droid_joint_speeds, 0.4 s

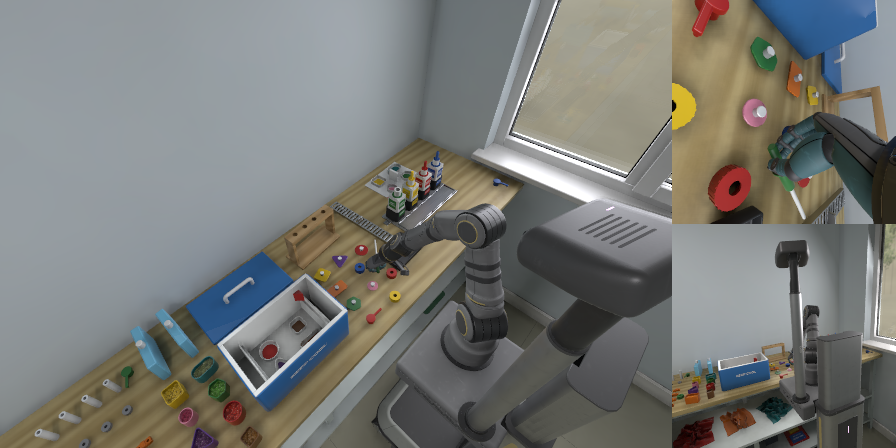R joints 38 20 27 129 49 8 -116, 446 -53 38, 11 -37 -92, 67 71 -20, 7, tips 13 28 104, 20 48 105, 6 49 105. Torso joints 582. Base. Camera 8 505 1059, 51 -44 -74, -70 -71 -6

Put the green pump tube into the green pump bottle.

[-0.01, -0.01, -0.01, 0.00, -0.01, 0.01, 0.01, 1.00, 0.000, 0.000, 0.000, 0.000, 0.000, 0.000, 0.000, 0.000, 0.000, 0.000, 0.000, 0.000, 0.000]
